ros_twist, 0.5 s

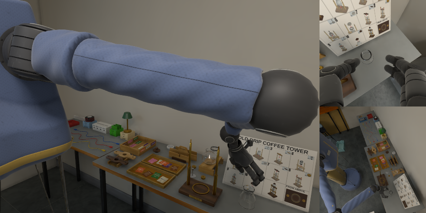R 791 -561 202, 50 -20 -84, -37 -93 0, 68, tips 0 -46 176, 15 44 178, -15 44 178. Base. Camera -112 -856 735, 70 67 -25, 70 -71 2

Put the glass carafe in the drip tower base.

twist: {linear: {x: 0.064, y: 0.034, z: -0.066}, angular: {x: 0.00, y: 0.00, z: 0.00}}
gripper: {position: 0.068}
thumb: {thumb_x: 0.000, thumb_y: 0.000, thumb_z: 0.000}
index: {index_x: 0.000, index_y: 0.000, index_z: 0.000}
middle: {middle_x: 0.000, middle_y: 0.000, middle_z: 0.000}
cmd_vel: {linear: {x: 0.000, y: 0.000}, angular: {z: 0.000}}
